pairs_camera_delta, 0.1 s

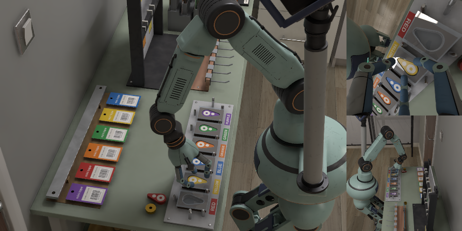R 74 188 1660, 42 72 56, -89 20 41, 45, tips 0 -30 147, 27 15 146, -27 15 146. Base. Camera 2121, 0 -73 -68

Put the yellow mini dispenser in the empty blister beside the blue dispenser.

position x=+0 y=-7 z=-6 grip=+1 thumb thumb_x=+0 thumb_y=+0 thumb_z=+0 index index_x=+0 index_y=+0 index_z=+0 middle middle_x=-1 middle_y=+1 middle_z=+0 | base forward=+0 left=+0 turn_left=+0.0
